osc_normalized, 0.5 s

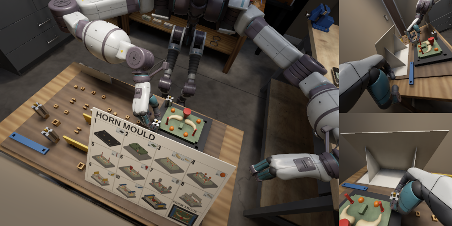R 782 -80 890, 16 51 -85, 96 -27 1, 9, tips 22 37 153, 23 78 155, 9 55 78. L 930 301 956, 3 -13 -99, -26 96 -13, 8, tips 24 -38 133, 26 -79 135, 9 -54 93. Base. Camera 1135 -41 1494, -57 1 -82, -16 98 13

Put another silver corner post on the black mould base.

[0.000, 0.000, 0.000, 0.000, 0.000, 0.000, 0.78, 0.000, -0.059, 0.008, -0.008, 0.059, 0.006, 0.000, 0.000, 0.000, 0.000, 0.000, 0.000, 0.000, 0.000, 0.000, 0.86, 0.000, 0.000, 0.000, 0.000, 0.000, 0.000, 0.000, 0.000, 0.000, 0.000, 0.000, 0.000]
